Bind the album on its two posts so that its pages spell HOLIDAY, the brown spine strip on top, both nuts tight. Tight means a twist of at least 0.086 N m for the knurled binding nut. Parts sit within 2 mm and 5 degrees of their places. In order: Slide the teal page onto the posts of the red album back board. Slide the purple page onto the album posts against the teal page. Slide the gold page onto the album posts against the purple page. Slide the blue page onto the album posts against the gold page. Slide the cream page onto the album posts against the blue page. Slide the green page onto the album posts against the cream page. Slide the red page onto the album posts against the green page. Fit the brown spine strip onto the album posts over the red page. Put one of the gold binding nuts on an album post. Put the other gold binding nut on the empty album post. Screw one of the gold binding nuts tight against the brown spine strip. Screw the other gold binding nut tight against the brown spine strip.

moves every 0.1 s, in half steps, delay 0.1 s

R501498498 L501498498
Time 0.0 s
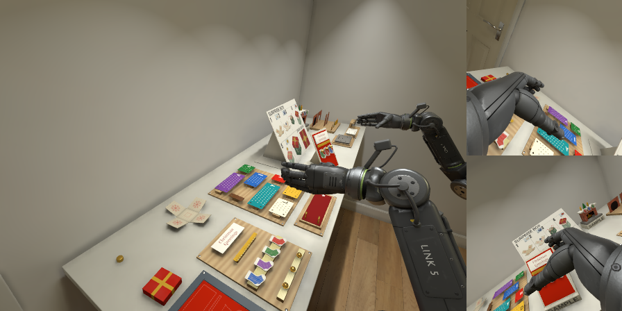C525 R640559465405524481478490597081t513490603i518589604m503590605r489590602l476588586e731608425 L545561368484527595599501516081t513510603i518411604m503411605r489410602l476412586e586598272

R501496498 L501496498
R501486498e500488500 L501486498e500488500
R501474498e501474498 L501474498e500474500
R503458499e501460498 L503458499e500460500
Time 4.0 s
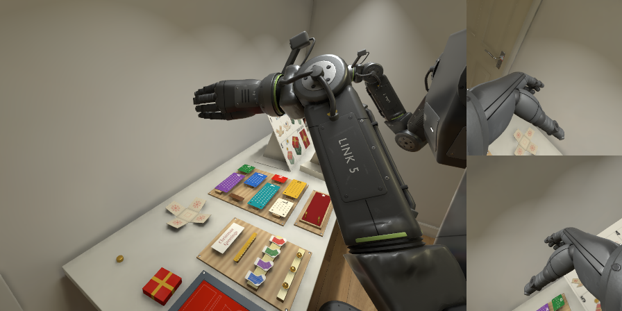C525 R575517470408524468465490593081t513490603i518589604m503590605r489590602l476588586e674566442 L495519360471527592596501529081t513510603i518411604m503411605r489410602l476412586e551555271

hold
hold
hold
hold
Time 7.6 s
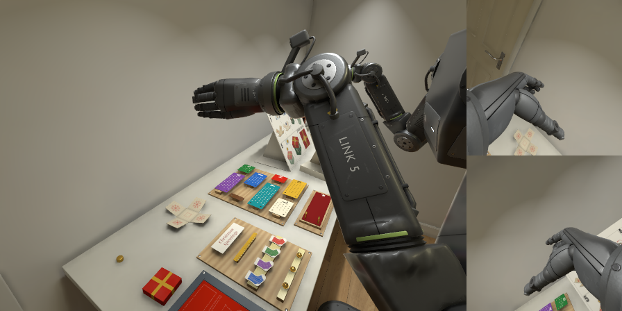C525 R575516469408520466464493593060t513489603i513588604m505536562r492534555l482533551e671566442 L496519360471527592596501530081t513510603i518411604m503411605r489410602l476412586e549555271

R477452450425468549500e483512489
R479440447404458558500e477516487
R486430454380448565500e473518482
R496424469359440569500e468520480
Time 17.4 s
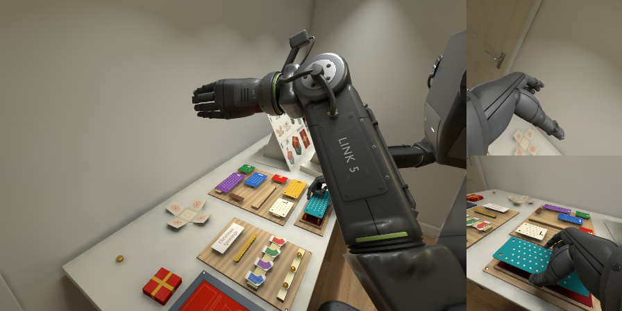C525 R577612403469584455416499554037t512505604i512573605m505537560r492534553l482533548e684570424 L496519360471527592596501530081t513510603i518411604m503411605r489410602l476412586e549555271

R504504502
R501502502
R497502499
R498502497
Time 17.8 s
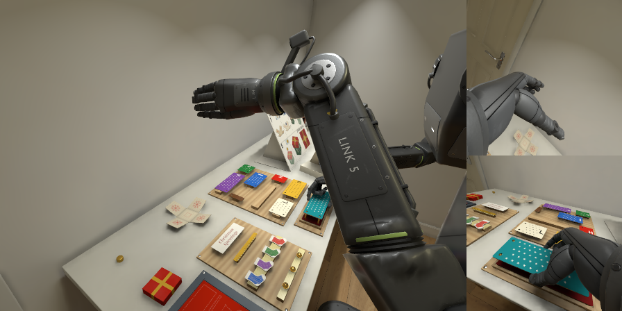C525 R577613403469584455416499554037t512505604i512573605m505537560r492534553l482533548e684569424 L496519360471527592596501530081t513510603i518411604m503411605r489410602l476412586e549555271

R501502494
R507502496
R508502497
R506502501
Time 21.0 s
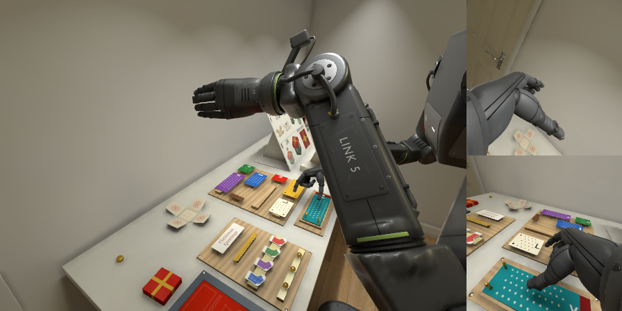C525 R564608409470584454416499554049t512497604i512581605m505537562r492534555l482533550e674572429 L496519360471527592596501530081t513510603i518411604m503411605r489410602l476412586e549555271

R386498560497500502500
R388498559497500502500
R388498562497500502500
R388500562498498504500
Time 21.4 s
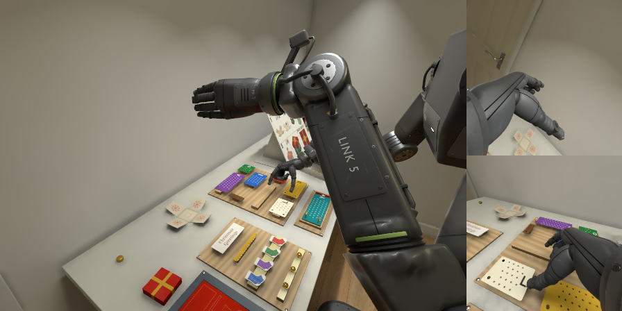C525 R543608420469582452415500553049t512497604i512581605m505537562r492534555l482533550e654574436 L495519360471527592596501530081t513510603i518411604m503411605r489410602l476412586e549555271

R388500562498498504500e389474528
R388500562e386468523
R386500560497500502500
R388500559
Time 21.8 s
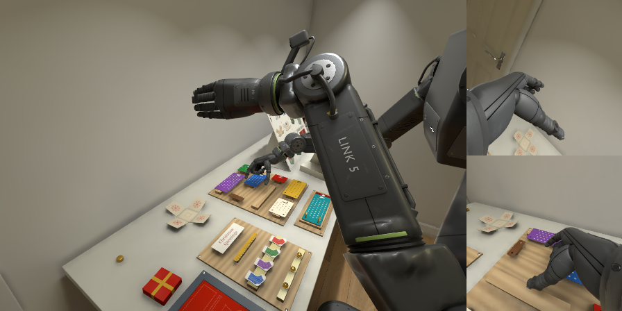C525 R522608431469581450415499552049t512497604i512581605m505537562r492534555l482533550e634569441 L495519360471527592595501530081t513510603i518411604m503411605r489410602l476412586e550555271

R391504557498500504500
R412518548
R438528536
R467524519
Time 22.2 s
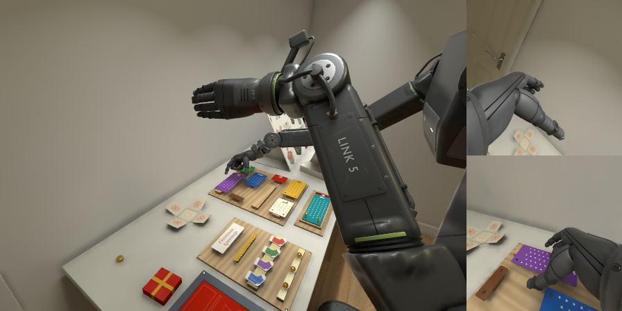C525 R503610441468579448414499551049t512497604i512581605m505537562r492534555l482533550e612561440 L495519360471527592595501530081t513510603i518411604m503411605r489410602l476412586e549555271

R487512509
R499504503
hold
hold
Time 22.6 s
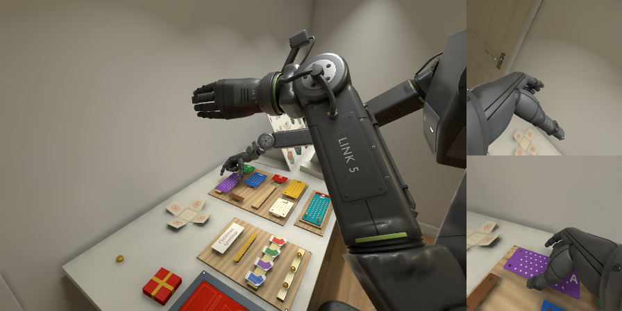C525 R500612442468580449414499552049t512497604i512581605m505537562r492534555l482533550e605557437 L495519360471527592596501530081t513510603i518411604m503411605r489410602l476412586e550555271

hold
hold
R506512501
R508526504500502500500
R508532504
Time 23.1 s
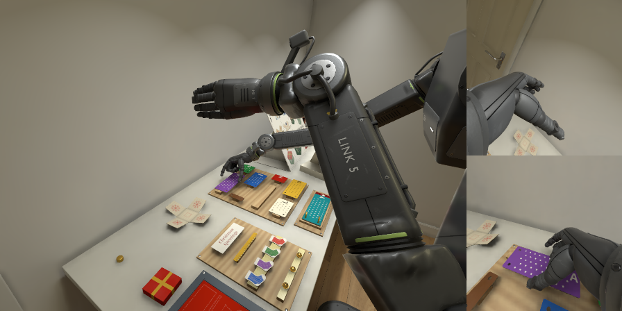C525 R500614443468580449415499552049t512497604i512581605m505537562r492534555l482533550e604557437 L495519360471527592596501530081t513510603i518411604m503411605r489410602l476412586e550555271

R506528501
R502516499
R503506501
hold
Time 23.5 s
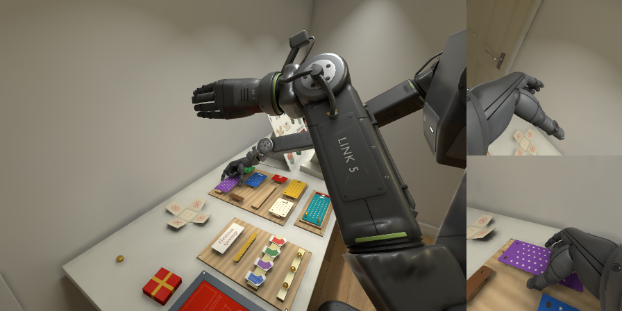C525 R501619443468580449415499553049t512497604i512581605m505537562r492534555l482533550e602557434 L495519360471527592596501530081t513510603i518411604m503411605r489410602l476412586e550555271

Rt500504500i500496500
Rt500507500i500494500
hold
Rt500506500i500494500
Rt500506500i500494500
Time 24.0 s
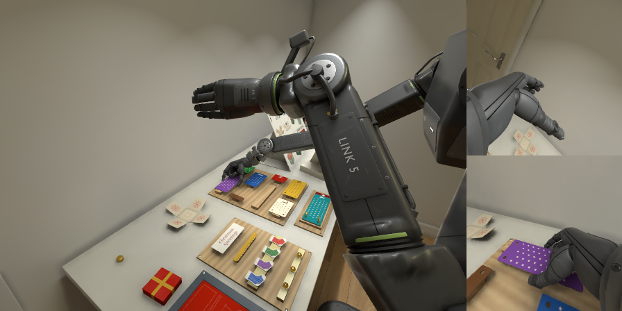C525 R501619443468580449415499553041t512503604i512576605m505537562r492534555l482533550e601557434 L495519360471527592596501530081t513510603i518411604m503411605r489410602l476412586e550555271

Ri500494500
Rt501503500i501497500
Rm500500499r500500499l500500499
R504494499m500500498r500500498
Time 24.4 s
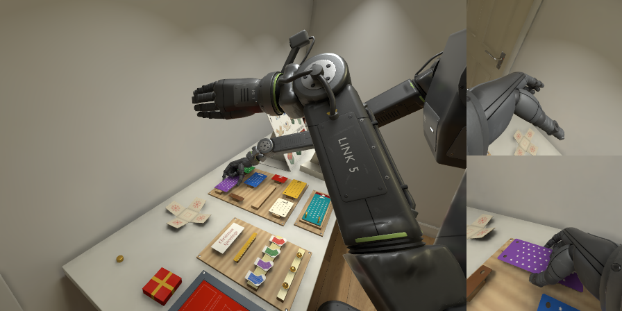C525 R501619443468580449415499553036t512506604i512573605m505537562r492534555l482533550e601557434 L495519360471527592596501530081t513510603i518411604m503411605r489410602l476412586e550555271

R504472499t500503500l500500498
R508450497m500500498
R530446487
R557456474
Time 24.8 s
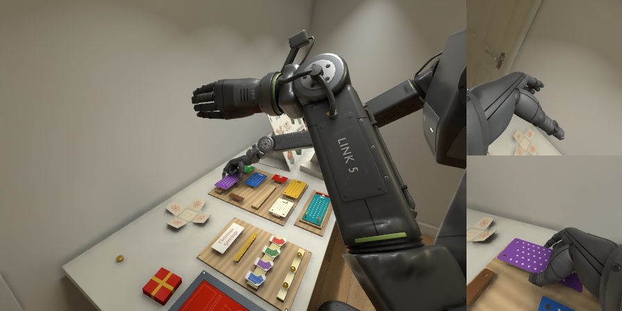C525 R501615443468580449415499553037t513506604i513573605m505537560r492534553l482533548e604558436 L495519360471527592596501530081t513510603i518411604m503411605r489410602l476412586e550555271

R586474463
R602488455
R610496452497500499500e615538511
R613498450e613530505
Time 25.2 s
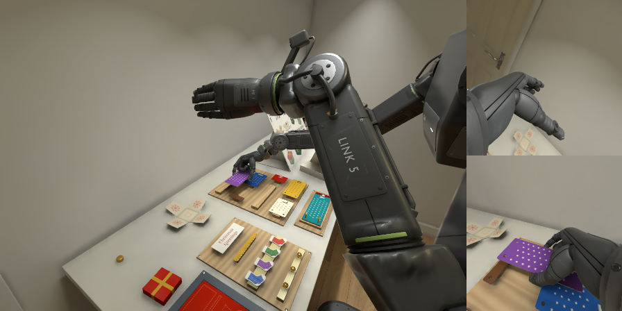C525 R514609437467580450415499553037t513506604i513573605m505537559r492534553l482533548e622565442 L496519360471527592596501529081t513510603i518411604m503411605r489410602l476412586e550555271

R612500448e612524499
R612500448500500500500e609520491
R610502449500502500500e608514486
R610500449e606508483
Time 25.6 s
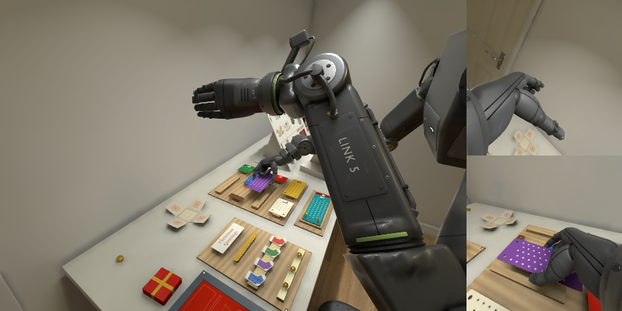C525 R534609428467580450416499554037t513506604i513573605m505537559r492534553l482533548e643570442 L496519360471527592596501529081t513510603i518411604m503411605r489410602l476412586e550555271

R610500449
R613502450
R613502450
R611502451
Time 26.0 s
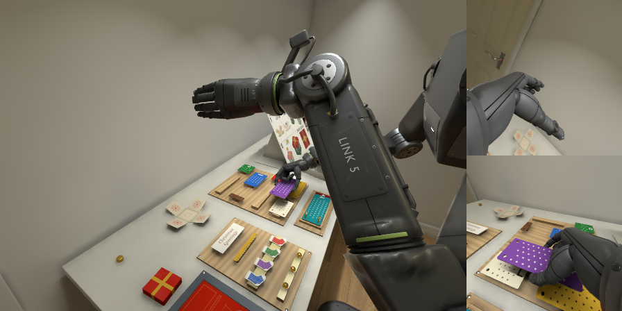C525 R553609419466580450416499555037t513506604i513573605m505537559r492534553l482533548e663571438 L496519360471527592596501529081t513510603i518411604m503411605r489410602l476412586e549555271

R605502452
R596500456500502500500
R577500464
R556500473
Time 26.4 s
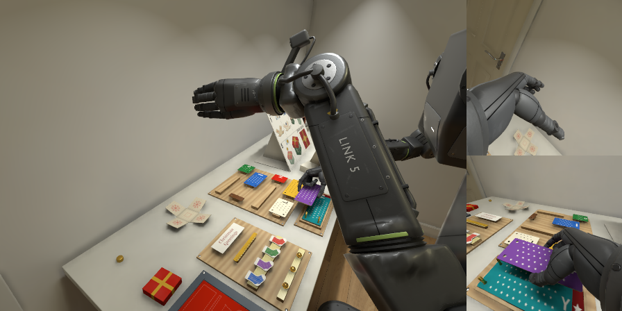C525 R572609411466580450416499555037t513506604i513573605m505537559r492534553l482533548e681567432 L496519360471527592596501529081t513510603i518411604m503411605r489410602l476412586e549555271

R532502486
hold
hold
hold
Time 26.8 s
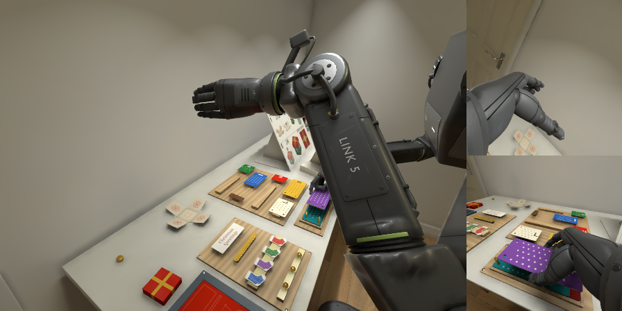C525 R580609407466580450417499555037t513506604i513573605m505537559r492534553l482533548e688565429 L496519360471527592596501530081t513510603i518411604m503411605r489410602l476412586e549555271

hold
R492504484501498497500
R483508470502496496500
R480510465
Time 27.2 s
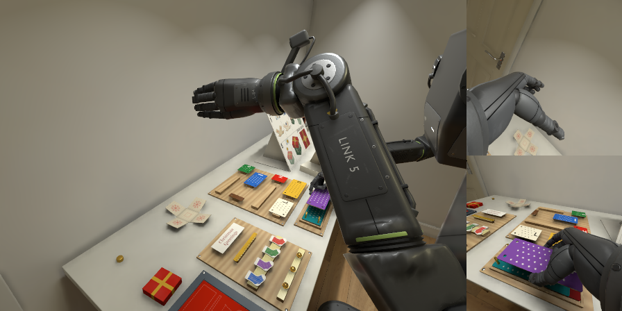C525 R579610407467580450416499555037t513506604i513573605m505537559r492534553l482533548e687566429 L496519360471527592596501530081t513510603i518411604m503411605r489410602l476412586e549555271

R483508470
R490508481
R496508491
R501510497
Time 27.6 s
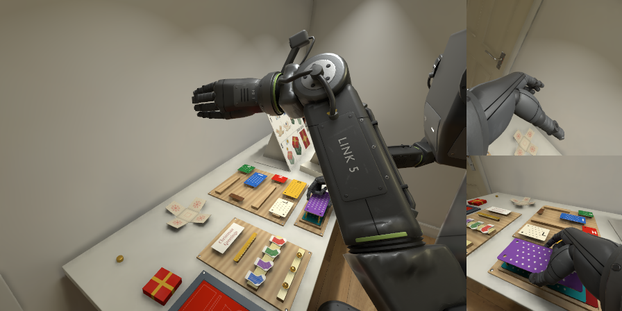C525 R576612401469581451416500554037t513506604i513573605m505537559r492534553l482533548e683570424 L495519360471527592596501530081t513510603i518411604m503411605r489410602l476412586e549555271

R503508501
R504506502
R504504502
R501504502
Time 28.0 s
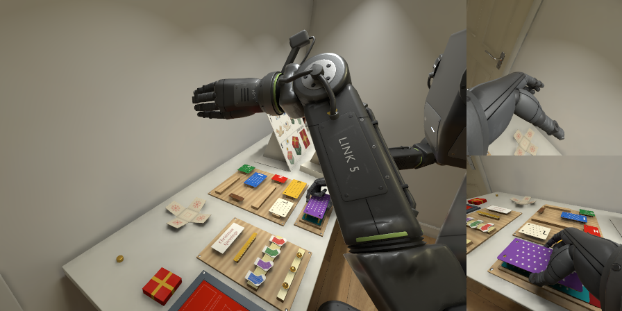C525 R576613401468581450416500554037t513506604i513573605m505537559r492534553l482533548e683570424 L496519360471527592596501530081t513510603i518411604m503411605r489410602l476412586e549555271

R497502499
R498502497
R501502494
R507502496
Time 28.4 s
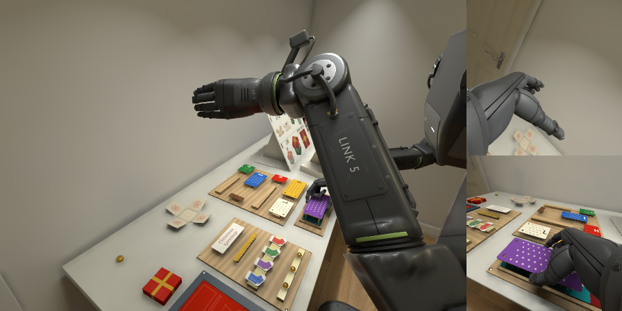C525 R575614401469581450416500554037t513506604i513573605m505537559r492534553l482533548e683570424 L496519360471527592596501530081t513510603i518411604m503411605r489410602l476412586e549555271

hold
R506502501
R502504503
R501508502
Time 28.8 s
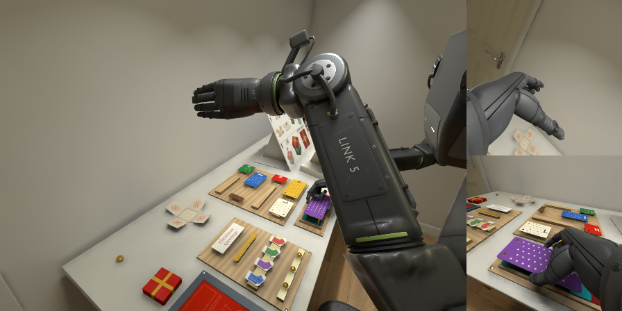C525 R576614401469581450416500554037t513506604i513573605m505537559r492534553l482533548e683570423 L496519360471527592596501530081t513510603i518411604m503411605r489410602l476412586e549555271

R500512500
R502516499
R502518499
Rt501504500i500495500r500500499
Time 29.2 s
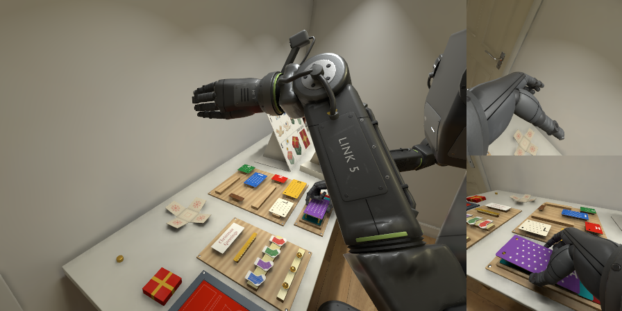C525 R576617401469581450416500554036t513506604i513573605m505537559r492534553l482533548e683570423 L495519360471527592596501530081t513510603i518411604m503411605r489410602l476412586e549555271

hold
hold
R503500501
hold
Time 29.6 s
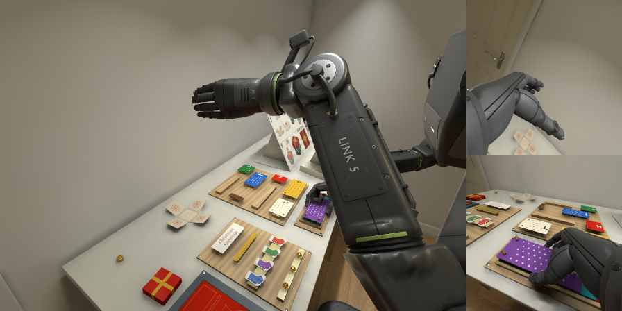C525 R576618401468581450416500554036t513506604i513573605m505537559r492534552l482533547e683571423 L495519360471527592596501530081t513510603i518411604m503411605r489410602l476412586e549555271

Rt500503500i499497500
Rt500501500i500499500
Rt500499500i500501500
Rt500498500
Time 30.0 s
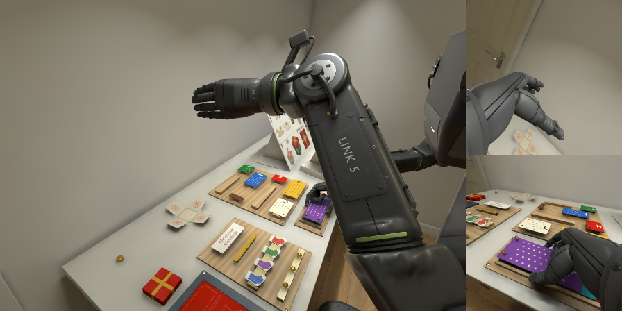C525 R576618401468581450416500554037t513506604i513573605m505537559r492534552l482533547e683571423 L495519360471527592596501530081t513510603i518411604m503411605r489410602l476412586e549555271

Rt500498500i500502500
Rt500497500i500503500
Rt500495500i500506500r500500501
Rt500494500i500508500m500500502r500500502l500500501
